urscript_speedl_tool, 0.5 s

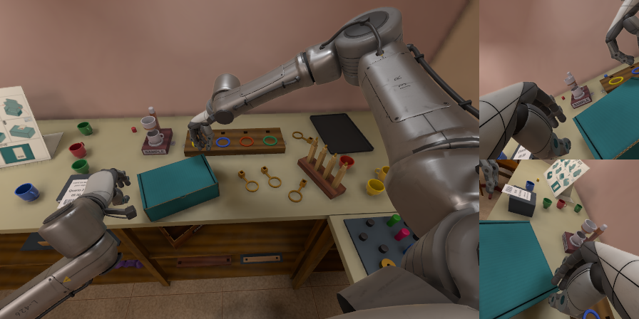R -123 519 563, 8 99 -13, -89 13 43, 13, tips 16 37 134, 25 66 135, 7 66 135, -11 66 132. L -328 510 366, -4 91 41, 31 40 -86, 26, tips 15 -30 134, 25 -72 135, 6 -72 135, -11 -74 131. Base. Head -22 46. Camera 674, 0 72 69, 100 0 0

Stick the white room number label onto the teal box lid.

speedl(in_tool([0.000, -0.001, 0.002, 0.00, 0.00, 0.00]), a=5) # right
rq_move(220) # right
set_thumb([0.000, 0.000, 0.000]) # right
set_index([0.000, 0.000, 0.000]) # right
set_middle([0.000, 0.000, 0.000]) # right
set_ring([0.000, 0.000, 0.000]) # right
speedl(in_tool([-0.265, -0.017, -0.038, 0.59, 0.09, 0.25]), a=5) # left
rq_move(210) # left
set_thumb([0.002, -0.016, -0.002]) # left
set_index([0.000, 0.009, -0.002]) # left
set_middle([0.000, 0.003, -0.002]) # left
set_ring([0.000, 0.002, 0.000]) # left
set_base([0.000, 0.000, -0.002])
set_head([0.00, 0.00])
